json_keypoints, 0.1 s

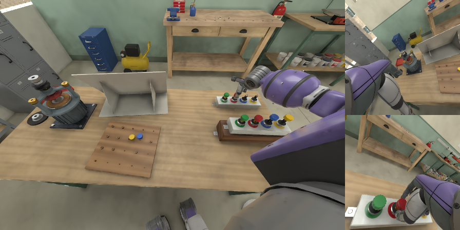R 455 -590 87, 1 0 -100, 62 -78 1, 18, tips 14 24 124, 16 71 125, 7 44 64, -10 43 57. L 339 382 429, 0 0 -100, -100 0 0, 96, tips 15 12 123, 21 -106 124, 4 -106 125, -12 -107 122. Base. Head -24 53. Camera 146 -30 566, 55 -25 -80, -41 -91 0
{"right": {"points": [453.4, -589.8, 207.2, 443.1, -574.9, 87.0, 467.0, -605.0, 87.4], "thumb": [14.5, 24.1, 123.5], "index": [15.8, 70.9, 125.1], "middle": [6.6, 44.3, 63.7], "ring": [-10.3, 43.2, 56.7]}, "left": {"points": [338.5, 382.6, 549.4, 280.7, 382.3, 429.3, 396.7, 382.4, 429.5], "thumb": [15.1, 12.0, 123.1], "index": [21.1, -105.7, 124.2], "middle": [4.0, -106.2, 125.3], "ring": [-12.5, -106.9, 121.5]}, "base": [0.0, 0.0, 0.000], "head": [-0.420, 0.926]}

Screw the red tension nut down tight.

{"right": {"points": [453.6, -589.7, 207.2, 440.2, -570.9, 86.9, 470.3, -608.8, 87.4], "thumb": [14.5, 18.1, 123.5], "index": [14.8, 76.9, 125.1], "middle": [6.6, 44.6, 69.1], "ring": [-10.3, 40.2, 63.7]}, "left": {"points": [338.7, 382.8, 549.3, 280.9, 382.5, 429.3, 396.9, 382.5, 429.4]}, "base": [0.0, -0.1, 0.000], "head": [-0.423, 0.926]}
